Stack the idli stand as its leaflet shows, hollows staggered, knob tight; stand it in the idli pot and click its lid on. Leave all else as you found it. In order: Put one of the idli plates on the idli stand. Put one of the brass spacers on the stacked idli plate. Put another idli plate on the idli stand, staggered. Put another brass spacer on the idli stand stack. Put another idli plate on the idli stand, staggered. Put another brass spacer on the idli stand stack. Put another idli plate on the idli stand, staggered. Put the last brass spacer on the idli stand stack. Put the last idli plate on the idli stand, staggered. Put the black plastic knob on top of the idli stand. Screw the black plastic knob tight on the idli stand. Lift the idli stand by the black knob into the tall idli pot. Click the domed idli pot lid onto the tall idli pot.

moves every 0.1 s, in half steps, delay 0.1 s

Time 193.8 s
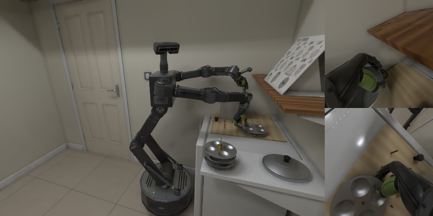C519 R646635523550585482420553527020t515531624i524564625m506566626r490541566l478539559e573572505 L663579568537593493446516418039t515480625i524426626m506426626r490460566l479461560e595548617

R496496495489500469500m500494499
R496494495490502467500m500493498
R499492497490502467500i499497499m500492498
R501492498490500470500m500491497
R501494498495500482500i499499500
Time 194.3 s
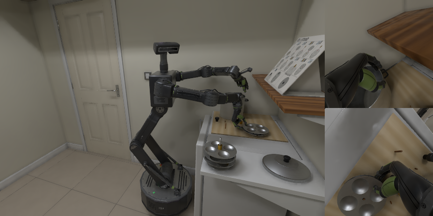C519 R646634523569569476435573522020t515530624i524564626m506567627r490541566l478539559e570571490 L663579568536593493446516418039t515480625i524426626m506426626r490460566l479461560e595548617

Rm500499499
Ri500501500m500501500
Rm500502501
hold
Rm499501500
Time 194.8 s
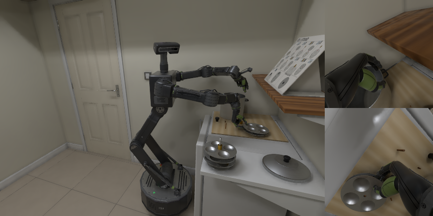C519 R647633522575560473443580520016t515531624i523562625m507561625r490541566l478539559e569570488 L663579568536593493446516418039t515480625i524426626m506426626r490460566l479461560e595548617

R496496500m499501500
hold
hold
Rm501500500
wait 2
R496496502502500508500
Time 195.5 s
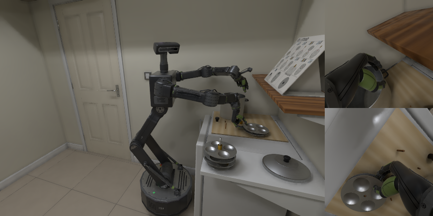C519 R647633522575560474443580520017t515531624i523563625m506563625r490541566l478539559e569570487 L663579568537593493446516418039t515480625i524426626m506426626r490460566l479461560e595548617

R493496503507500519500
R496496502511500531500
R500498500513500539500
R499498502514500537500
R495500504512500534500
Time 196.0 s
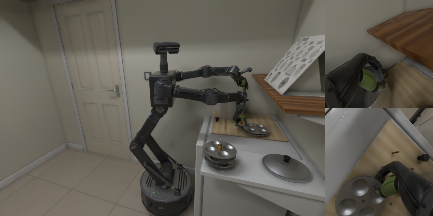C519 R646633522558579479425561526017t515531624i523563625m507563625r490541566l478539559e572570495 L663579568537593494446516418039t515480625i524426626m506426626r490460566l479461560e595548617

R490498505508500521500
R482496505
R477484502
R475474503498500496500
R481464504499500494500
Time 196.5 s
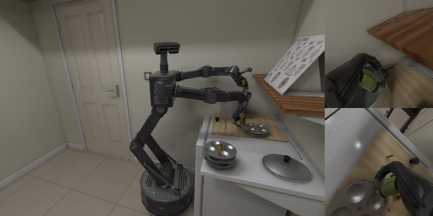C519 R643632524547586483418550528017t515531624i523563625m507563625r490541566l478539559e573570502 L663579568537593493446516418039t515480625i524426626m506426626r490460566l479461560e595548617

R487462501499500494500
R492474502
R496490502
hold
hold
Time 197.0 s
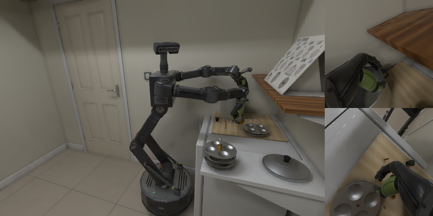C519 R641626524550585483420553527017t515531624i523563625m507563625r490541566l478539559e572567495 L663579568537593493446516418039t515480625i524426626m506426626r490460566l479461560e595548617

R503514495500498500500
R510532492501496503500
R513540491502496504500
R511536493501494503500
R513524494
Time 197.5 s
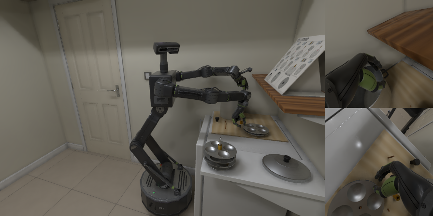C519 R644633523548586485418551526017t515531624i523563625m507563625r490541566l478539559e573570500 L663579568537593493446516418039t515480625i524426626m506426626r490460566l479461560e595548617

R513512494500498500500
R510502495
R505500496
R504500498
R504500498
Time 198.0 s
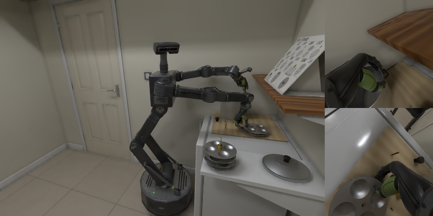C519 R647636522548586485417550524017t515531624i523563625m507563625r490541566l478539559e574571510 L663579568537593493446516418039t515480625i524426626m506426626r490460566l479461560e595548617

R503500495499500494500
R500498496496500488500
R500498493494502480500m499497499
R497498493491502473500i500498500
R496496495490500467500m499496499
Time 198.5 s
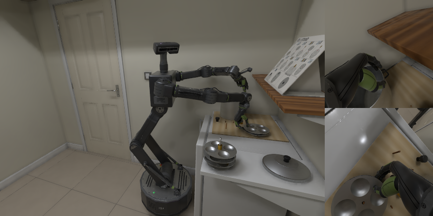C519 R648635521557581483423559523019t515530624i524564625m506565626r490541566l478539559e573571504 L663579568536593493446516418039t515480625i524426626m506426626r490460566l479461560e595548617

R495494497490500467500
R498492499490500467500m500495499
R501492498493500470500i500498500m500494498
R502492497496500481500m500493498
Rm500492497
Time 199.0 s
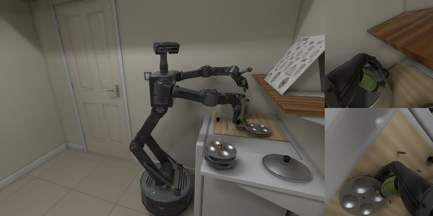C519 R648634521576561477441579517019t515530624i524564626m506566626r490541566l478539559e569570488 L663579568537593493446516418039t515480625i524426626m506426626r490460566l479461560e595548617

Ri500498499
R501494498i500498499m500492497
hold
R501490498503500507500m500492497
R498488499505500518500
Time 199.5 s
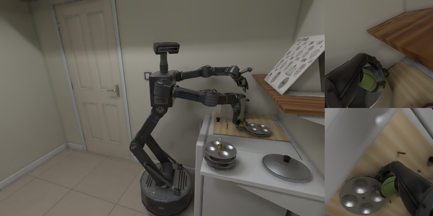C519 R648634521576560477442580517018t515530624i524562625m506564626r490541566l478539559e569570487 L663579568537593493446516418039t515480625i524426626m506426626r490460566l479461560e595548617

R500490500510502530500
R500494500511502538500i500501501
R499496502511500535500i500502501
R496496502510500530500m501498499
R491496504508500521500m501502501
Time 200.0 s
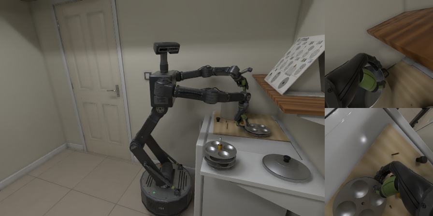C519 R648634521555582483421557523014t515530624i524562626m506557623r490541566l478539559e573570500 L663579568536593494446516418039t515480625i524426626m506426626r490460566l479461560e595548617

R485498505504500512500m500505502
R482492503m500505502
R477480502499500497500
R475470503499500494500
R480462502499500494500
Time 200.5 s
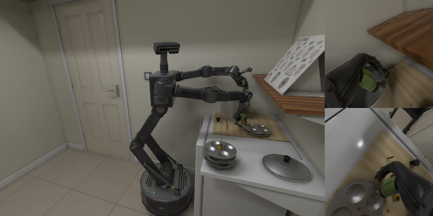C519 R644631523549586486417551524017t515530624i524563626m507562625r490541566l478539559e573570503 L663579568537593493446516418039t515480625i524426626m506426626r490460566l479461560e595548617

R487466501498502496500
R493480503
hold
hold
hold
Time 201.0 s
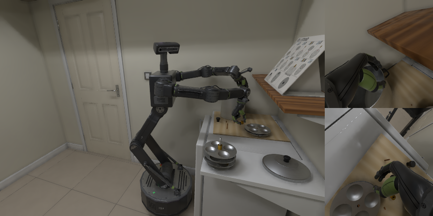C519 R642626523551585484419553524017t515530624i524563626m507562625r490541566l478539559e572567496 L663579568537593493446516418039t515480625i524426626m506426626r490460566l479461560e595548617

R503516495502496501500
R510534492501494503500
R514542492501494503500
R518538495502494504500
R518526495
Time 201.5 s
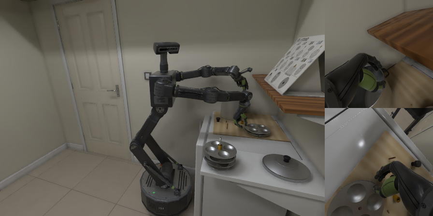C519 R645632522550586487417551522017t515530624i524563626m507562625r490541566l478539559e573570502 L663579568537593494446516418039t515480625i524426626m506426626r490460566l479461560e595548617

R511512498
hold
R495504497
hold
hold
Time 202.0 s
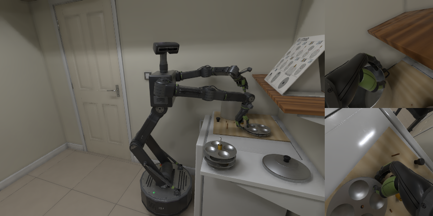C519 R649636521549586488416551521017t515531624i524563626m507562625r490541566l478539559e574571518 L663579568537593493446516418039t515480625i524426626m506426626r490460566l479461560e595548617

hold
Rt500501501
R491502499
R488498500
R481492500
R478482500
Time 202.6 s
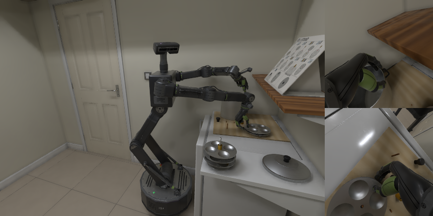C519 R648635521549586488416551521018t515530625i524563626m507562625r490541566l478539559e574571515 L663579568536593493446515418039t515480625i524426626m506426626r490460566l479461560e595548617

R477474502t501502499
R475462503t500500499
R471456498
R463466484499506497500
R457480468497514493500
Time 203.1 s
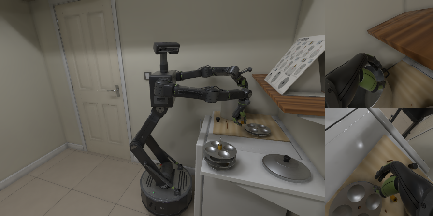C519 R642627521549586488417551521016t515531624i524563626m507562625r490541566l478539559e573568498 L663579568537593493446516418039t515480625i524426626m506426626r490460566l479461560e595548617

R453486458497518493500
R453490458497518493500
R463494469499514494500
R476494482499510497500
R488496492
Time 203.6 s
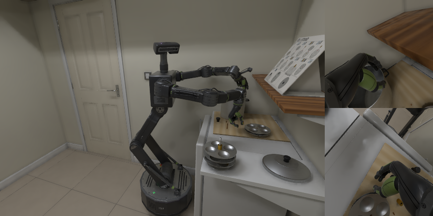C519 R632625511552583479424556531017t515531624i524563626m507562625r490541566l478539559e565566477 L663579567537593494446516418039t515480625i524426626m506426626r490460566l479461560e595548617

hold
hold
hold
B500499501
B502495511
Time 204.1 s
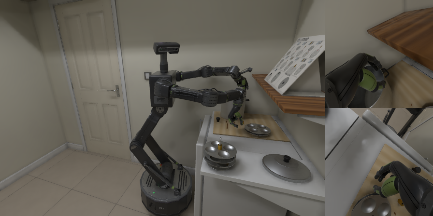C519 R631625510552583478424556533017t515531624i524563626m507562625r490541566l478539559e564566476 L663579568536593493446516418039t515480625i524426626m506426626r490460566l479461560e595548617

B507488528
B510482543
B511479548
B510482542
B507488526
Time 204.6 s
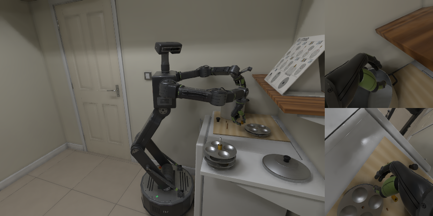C519 R641625519554583485420556523017t515531624i524563626m507562625r490541566l478539559e577566477 L665579580537593498457516411039t515480625i524426626m506426626r490460566l479461560e591548620

hold
hold
hold
hold
hold
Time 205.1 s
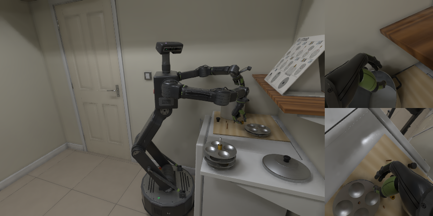C519 R642625522555582486420557520017t515531624i524563626m507562625r490541566l478539559e582566477 L665578584537593499459515410039t515480625i524426626m506426626r490460566l479461560e590548622

hold
hold
hold
hold
hold
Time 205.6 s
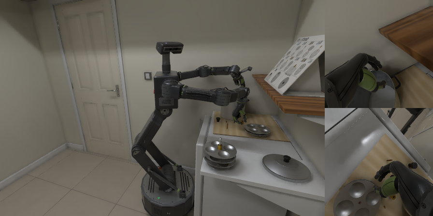C519 R643625521555583486420556520017t515531624i524563626m507562625r490541566l478539559e582566477 L665579583537593499459516410039t515480625i524426626m506426626r490460566l479461560e590548621

R504514500501500503500
R512532500502500508500
R513540501501500510500
R513536501502500508500
R512522500
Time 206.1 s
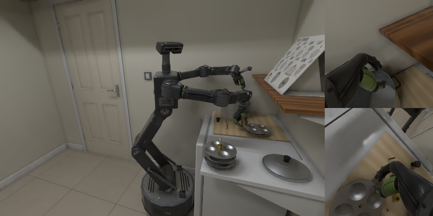C519 R645631521550585487417552521017t515531624i524563626m507562625r490541566l478539559e583569482 L665579583537593499459516410039t515480625i524426626m506426626r490460566l479461560e590548621

R513508499502500501500
R511502498
R508500498
R506498499499500497500
R503496499499500494500
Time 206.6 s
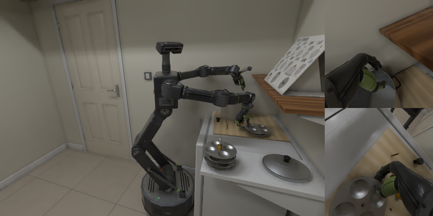C519 R649635521549587488416550522017t515531624i524563626m507562625r490541566l478539559e585571487 L665579583537593499459516410039t515480625i524426626m506426626r490460566l479461560e590548621

R499496497495500485500
R496496500492500476500
R493494500492500469500i500499499m499500500
R493494500493500467500
R494494501493500467500
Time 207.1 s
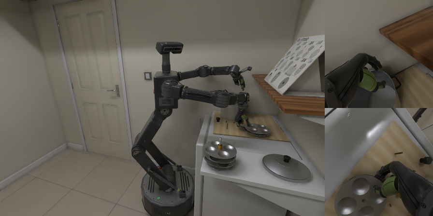C519 R650634521562577484426564519018t515531624i524564626m507563626r490541566l478539559e583570480 L665579583537593499459516410039t515480625i524426626m506426626r490460566l479461560e590548621

R494494501492500469500
R497492501493500477500
R500494500496500488500i499499500
R504494500
R504496500
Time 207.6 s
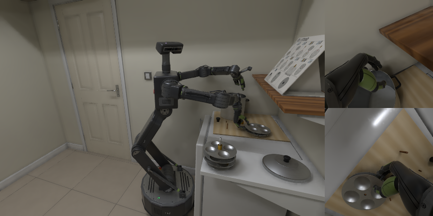C519 R650632521578559480443581514017t515531624i524563625m506563626r490541566l478539559e580569474 L665579583537593499459516410039t515480625i524426626m506426626r490460566l479461560e590548621

hold
R499498502
Ri500499500
hold
Rt500504500i501500500m500495500
R500498500499500497500
R503498499t500504500m500494500
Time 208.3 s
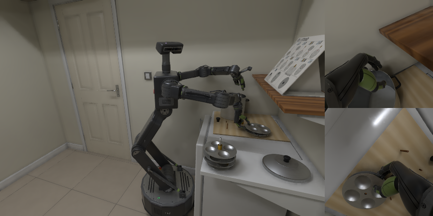C519 R651632520578559480443581514016t515531624i523563625m506562626r490541566l478539559e581569475 L665579583537593499459516410039t515480625i524426626m506426626r490460566l479461560e590548621

R500500500499500497500t500504500m500500499
R494504501t500504500
R492504502t500504500
R494502501t500504500
R497498501499500497500t500504500
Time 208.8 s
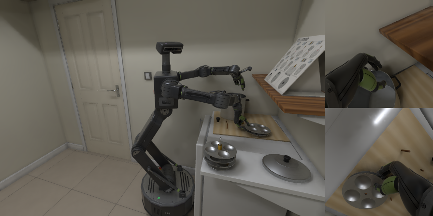C519 R651633520579557480444582514009t515537624i524563625m506561625r490541566l478539559e581570474 L665579583537593499459516410039t515480625i524426626m506426626r490460566l479461560e590548621

R497494501499500494500t500504500
R497490501497500486500t500502499i499498500m500498500l501500500
R497488501493500477500t501510495i499494498m500494497r500500498l501500499
R497484501492500471500t502520490i498489496m500489495r500500497l501500497
R497482501492500469500t503525487i498487495m499487493
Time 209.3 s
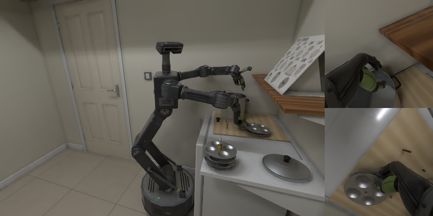C519 R651632520583551479451586513004t515543624i524562625m506561625r490541566l479539559e580569473 L665579583537593499459516410039t515480625i524426626m506426626r490460566l479461560e590548621

R497480501492500469500t503522489r500500497
R497478501492500469500t503521489m499488494r500500497l500500498
R496476502492500471500l500500498
R496474502494500472500r500500497l500501498
R497476501493500477500m500489495l501501498
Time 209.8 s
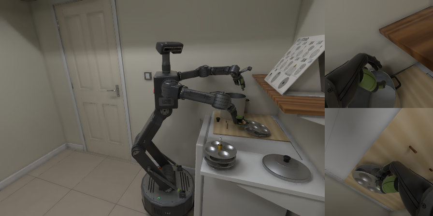C519 R651626520595521476480598505000t516547622i523559624m505558624r490541561l479539555e579570471 L665579583537593499459516410039t515480625i524426626m506426626r490460566l479461560e590548621

R497478501496500481500t503522488r500501497l500501498e502494501
R497486501498500489500
R499492502
R499496502498500499500r499501498l500501498
hold
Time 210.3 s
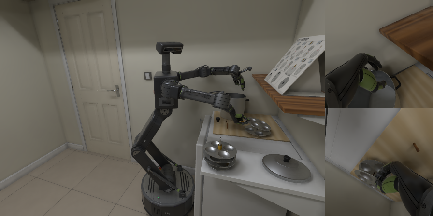C519 R651621520597507475493600502000t516546622i523559624m506557624r491541557l479541552e579569471 L665579583537593499459516410039t515480625i524426626m506426626r490460566l479461560e590548621

R496494500
R492470497500494500500
R489440491501490498500
R485410486499484497500
R483392482498482499500e473440450
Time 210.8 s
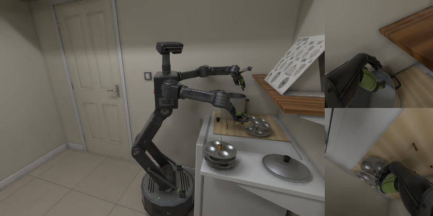C519 R650615519598507479493600501000t516546622i523559624m506557624r490542556l478542551e577566467 L665579583537593499459516410039t515480625i524426626m506426626r490460566l479461560e590548621

R483380482498480499500e466432450
R481378481498478499500e458436450
R476382475498476499500e445446441
R469390466501470498500e429460433
R463420458501456498500e406482421
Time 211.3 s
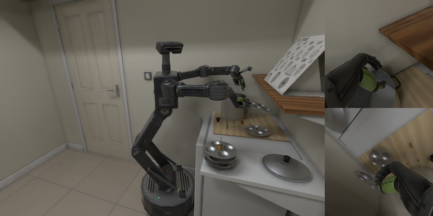C519 R645588515600506496494600499000t516546622i523559624m506557624r490542556l478542551e566549452 L665579583537593499459516410039t515480625i524426626m506426626r490460566l479461560e590548621

R457454452499446497500e389504418
R454478449499442497500
R454490449500442496500t502522488m500490496r500501500
R459498453500444496500
R463500458500446496500
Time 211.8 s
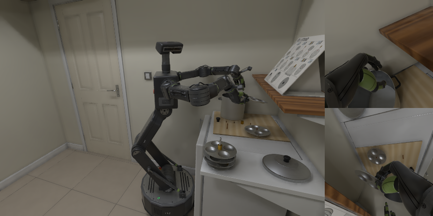C519 R634573504592505540496600496000t516546622i523559624m506557624r490542556l478542551e537550432 L665579583537593499459516410039t515480625i524426626m506426626r490460566l479461560e590548621

R465508459500448496500
R460526455500448496500
R456538453500448496500
R463540462502456494500
R471534475503466495500
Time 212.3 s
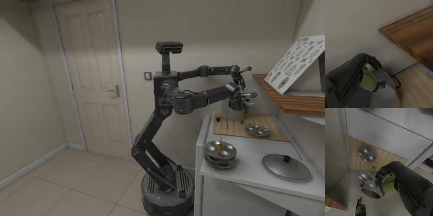C519 R621579491559503581502600495000t516546622i523559624m506557624r490543556l478542551e520557428 L665579583537593499459516410039t515480625i524426626m506426626r490460566l479461560e590548621

R483518489501480498500
hold
hold
hold
hold
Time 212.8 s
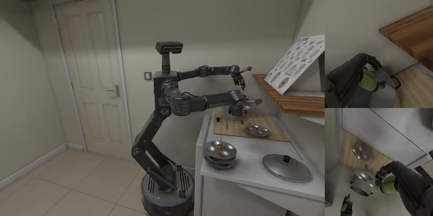C519 R617584487545502589505600496000t516546622i523559624m506557624r490543556l478542551e519558427 L665579583537593499459516410039t515480625i524426626m506426626r490460566l479461560e590548621

hold
R499498502
R501498503
hold
hold
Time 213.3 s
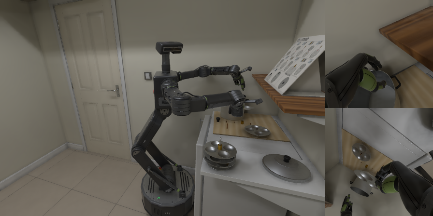C519 R618584487545502589505600496000t516546622i523559624m506557624r490543556l478542551e519558427 L665579583537593499459516410039t515480625i524426626m506426626r490460566l479461560e590548621

hold
B499497499
B495489498
B490477496
Rt501523488 B486467493
B482458491
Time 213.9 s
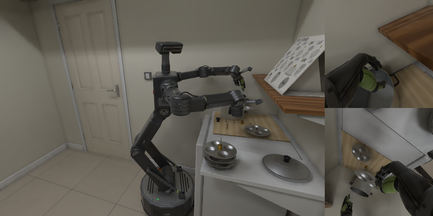C519 R616584483546502589505600495000t516546622i523559624m506557624r490543556l478542551e516558422 L664579579537593499459515410039t515480625i524426626m506426626r490460566l479461560e588548616

B480452490
B479449490
B478449490
B479452491
B481457491
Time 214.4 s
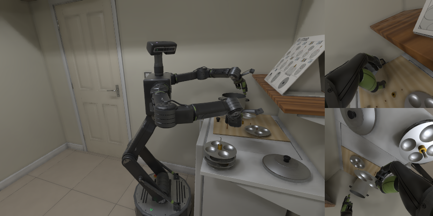C519 R600584452549501587505600496000t516546622i523558624m506558624r490543556l478542551e499558397 L652579546537593498455516412039t515480625i524426626m506426626r490460566l479461560e578548587

B484464492
B488473494
B493483497
hold
hold
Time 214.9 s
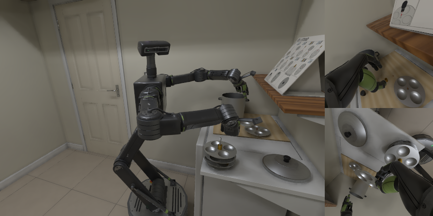C519 R589584432551501586505600496000t516546622i523558624m506558624r490543556l478542551e487558380 L643578524537593497453516413039t515480625i524426626m506426626r490460566l479461560e571548569

hold
hold
hold
hold
hold
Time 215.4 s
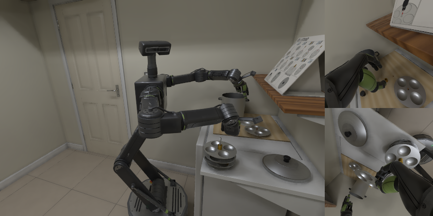C519 R589584433551502586505600495000t516546622i523558624m506558624r490543556l478542551e487558380 L643579526537593497453516413039t515480625i524426626m506426626r490460566l479461560e571548568

hold
hold
R489500495501490498500 L510498530515508507500
R477502483501480498500 L520500555529518514500
R468504475501470498500 L526516571536522518500
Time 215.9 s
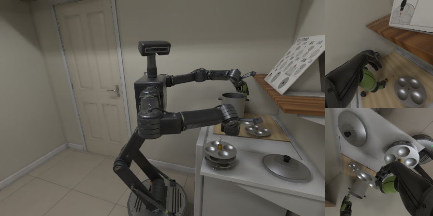C519 R588584432549502587505600496000t516546622i523558624m506558624r490543556l478542551e487558379 L644579527535594500451518415039t515480625i524426626m506426626r490460566l479461560e571548569

R465504473502464497500 L528540572536522518500
R463506472504460498500 L517578551526516512500
R463508472504460498500 L507610526512510503500e505552510
R465508473502462497500e525502502 L501622513506506502500e503556499
R466506476502466497500e527508503 L500620512506504502500e501560491
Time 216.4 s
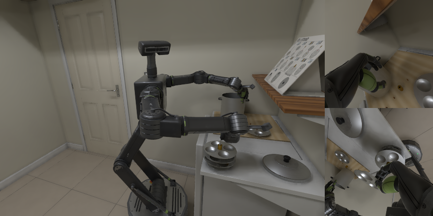C519 R578587424518500598507600499000t516546622i523558624m506558624r490543556l478542551e489558380 L650595542525595519435532431039t515480625i524426626m506426626r490460566l479461560e571554575

R471504482501474498500e523508501 L498616511e499564487
R480498490501480498500e519498503 L501600510503502499500e496554483
R488500497 L501580510504504500500
L498554506
L498524503
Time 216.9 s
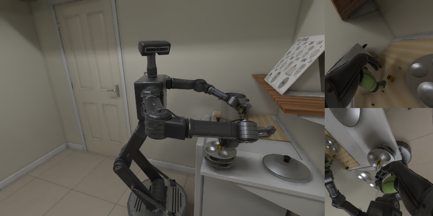C519 R572589419496499600509600501000t516546622i523558624m506558624r490543556l478542551e493559380 L651625544525594523433534435039t515480625i524426626m506426626r490460566l479461560e571569572

L498506503500500500500
hold
R499498502
R499502502 L500500504
R504522498504498500500 L510510511
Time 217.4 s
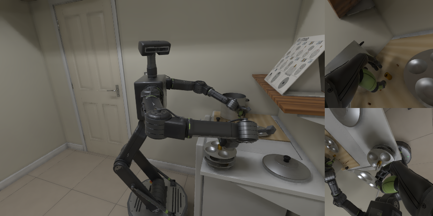C519 R572589419496499600509600501000t516546622i523558624m506558624r490543556l478542551e493558380 L651628545525594524432534435039t515480625i524426626m506426626r490460566l479461560e570571572

R507542493506496502500 L518520516
R507548493506496502500 L516526515
R506542494506498502500 L512526510
R501532498 L505524508
R497524501 L498522503
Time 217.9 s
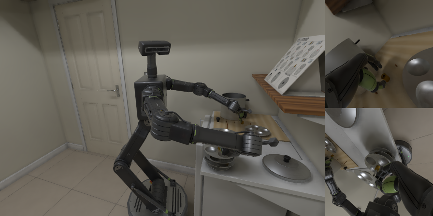C519 R574599417494495600507600506000t516546622i523558624m506558624r490543556l478542551e499561381 L655634547524594524432534435039t515480625i524426626m506426626r490460566l479461560e570575569

R496514502 L496522502
R498510503 L496522502
R499506502 L496512502
R499506502
R500504500
